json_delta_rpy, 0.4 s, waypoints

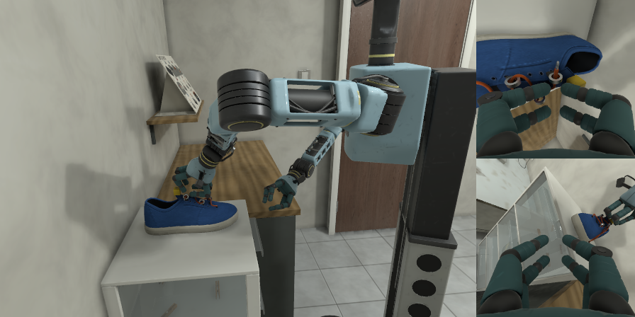R 356 -16 9, 36 88 -31, 63 2 78, 19, tips 19 -18 131, 19 18 131, -19 18 131, -19 -18 131. L 578 174 113, 61 -2 -79, 74 38 56, 11, tips 19 14 109, 19 -14 109, -19 -14 109, -19 14 109. Base. Camera 112 880 500, 36 -88 -33, -93 -36 -5

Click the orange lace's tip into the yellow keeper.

{"right": {"position": {"x": 0.0, "y": 0.1, "z": 0.0}, "thumb": {"thumb_x": 0.0, "thumb_y": 0.4, "thumb_z": 0.1}, "index": {"index_x": 0.0, "index_y": -0.6, "index_z": 0.4}, "middle": {"middle_x": 0.0, "middle_y": -0.6, "middle_z": 0.4}, "ring": {"ring_x": 0.0, "ring_y": 0.5, "ring_z": 0.4}}, "left": {"position": {"x": -10.4, "y": 16.0, "z": 1.1}, "rotation": {"roll": -4.4, "pitch": -0.1, "yaw": -3.8}, "grip": 0.11, "thumb": {"thumb_x": 0.0, "thumb_y": -0.1, "thumb_z": -0.1}, "index": {"index_x": 0.0, "index_y": -0.4, "index_z": -0.2}, "middle": {"middle_x": 0.0, "middle_y": -0.3, "middle_z": -0.2}, "ring": {"ring_x": 0.0, "ring_y": -0.1, "ring_z": -0.3}}, "base": {"forward": -0.2, "left": -0.1, "turn_left": 0.0}}
